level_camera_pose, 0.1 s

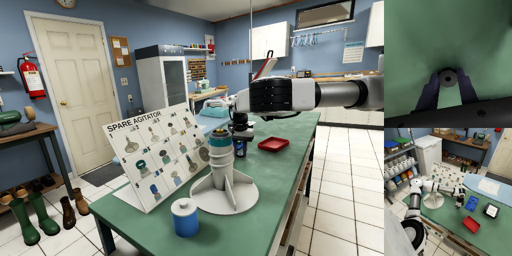R 190 386 809, -1 100 1, -88 -1 48, 29. Base. Camera 403, -3 29 96, 100 9 0
R547597452499600501412499548029 B500500500

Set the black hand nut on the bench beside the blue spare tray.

R547597452499600501412499548040
